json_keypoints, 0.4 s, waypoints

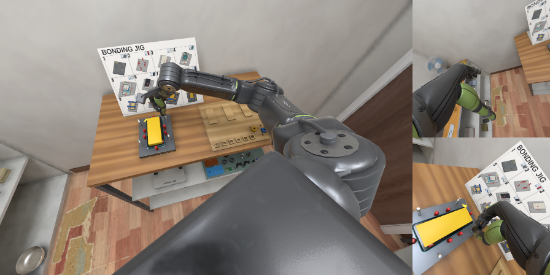R 552 -156 119, 0 0 -100, 98 19 0, 10, tips 15 33 124, 23 58 125, 6 57 125, -10 43 56, -22 42 51. L 402 370 477, 0 0 -100, -100 0 0, 96, tips 15 12 123, 21 -106 124, 4 -106 125, -13 -107 122, -28 -104 102. Base. Head -37 56. Camera 80 -41 581, 45 -33 -83, -60 -80 0
{"right": {"points": [552.5, -155.5, 239.2, 537.7, -158.4, 119.2, 566.9, -152.8, 119.2], "thumb": [15.3, 32.8, 124.3], "index": [23.4, 58.3, 125.2], "middle": [6.0, 56.7, 125.1], "ring": [-9.8, 42.7, 55.6], "little": [-21.8, 41.8, 50.7]}, "left": {"points": [402.6, 370.2, 597.5, 344.2, 370.2, 477.6, 460.2, 370.3, 477.3], "thumb": [15.1, 12.0, 123.1], "index": [21.1, -105.7, 124.2], "middle": [4.0, -106.2, 125.3], "ring": [-12.5, -106.9, 121.5], "little": [-28.1, -104.4, 102.2]}, "base": [0.0, 0.0, 0.000], "head": [-0.638, 0.981]}

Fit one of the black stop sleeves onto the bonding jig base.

{"right": {"points": [610.3, -59.1, 233.9, 600.5, -60.2, 113.8, 620.3, -57.5, 113.9], "thumb": [16.2, 46.1, 120.2], "index": [22.2, 52.1, 123.2], "middle": [5.7, 49.8, 121.7], "ring": [-10.0, 42.6, 55.6], "little": [-21.1, 40.9, 51.3]}, "left": {"points": [402.5, 371.0, 597.3, 344.1, 370.9, 477.5, 460.1, 371.0, 477.2]}}
